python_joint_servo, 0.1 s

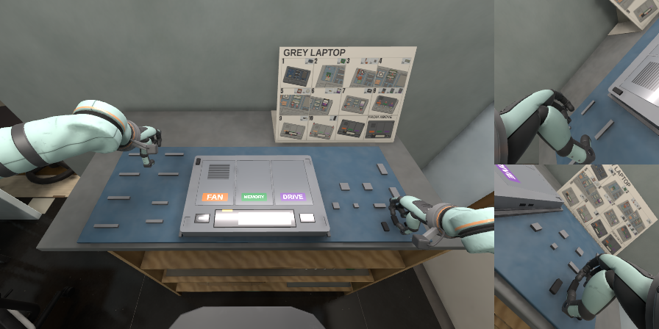R joints 21 104 -50 134 37 -44 93, 368 -375 28, 1 -1 -100, 100 0 1, 11, tips 14 22 91, 15 54 92, 5 37 56. L joints 64 73 -58 118 75 -81 87, 513 240 115, 0 0 -100, -100 3 0, 31, tips 13 -9 92, 13 -70 92, 5 -36 62. Torso joints 245. Base. Head 0 43. Camera 139 -1 526, 64 0 -77, 0 -100 0
right.servo_j([0.371, 1.820, -0.870, 2.342, 0.650, -0.767, 1.630])
right.gripper.move(0.011)
right.move_thumb(0.014, 0.022, 0.091)
right.move_index(0.015, 0.054, 0.092)
right.move_middle(0.005, 0.037, 0.056)
left.servo_j([1.109, 1.277, -1.005, 2.066, 1.308, -1.415, 1.524])
left.gripper.move(0.031)
left.move_thumb(0.013, -0.009, 0.092)
left.move_index(0.013, -0.070, 0.092)
left.move_middle(0.005, -0.036, 0.062)
torso.move(0.245)
base.move(0.000, 0.000, 0.000)
head.move(-0.001, 0.752)

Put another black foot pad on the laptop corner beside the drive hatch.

right.servo_j([0.498, 1.681, -0.840, 2.343, 0.837, -1.003, 1.573])
right.gripper.move(0.000)
right.move_thumb(0.014, 0.025, 0.090)
right.move_index(0.016, 0.050, 0.091)
left.servo_j([1.110, 1.276, -1.005, 2.064, 1.308, -1.415, 1.522])
left.gripper.move(0.032)
